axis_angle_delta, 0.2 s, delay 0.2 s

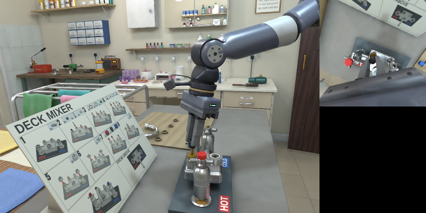R 581 372 151, 15 14 -98, 69 -73 0, 19. Base. Camera 446 941 416, 35 -89 -28, -93 -35 -4

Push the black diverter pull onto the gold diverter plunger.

position: 0.0 0.0 -0.8; rotation: -0.05 -1.00 -0.02 0.2; gripper: 0.0
base: 0.0 0.0 0.0
